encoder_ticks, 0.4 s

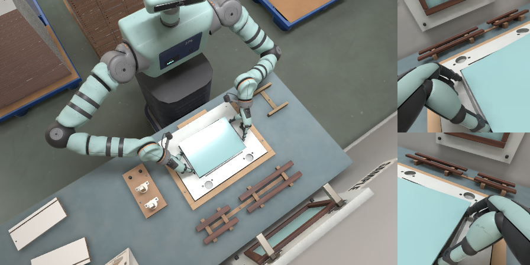R joints 45 83 -52 128 58 -39 94, 466 -195 34, -2 55 -84, 100 2 -1, 55, tips 15 -9 104, 13 81 106, 5 37 63. L joints 42 40 -39 129 56 -96 108, 459 60 32, 1 -44 -90, -100 -3 0, 59, tips 16 8 104, 13 -89 104, 5 -37 63. Torso joints 188. Base. Camera 681 -288 1027, -29 19 -94, 55 83 0
2563,2992,1457,3501,2710,1606,3112,55,15,-9,104,13,81,106,5,37,63,2521,2508,1604,3518,2686,957,3276,59,16,8,104,13,-89,104,5,-37,63,188,0,0,2048

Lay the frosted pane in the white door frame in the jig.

2561,2984,1458,3501,2701,1602,3116,55,13,-10,104,15,78,106,5,37,63,2533,2508,1601,3519,2703,933,3284,57,20,7,104,13,-89,104,5,-37,63,188,0,0,2048
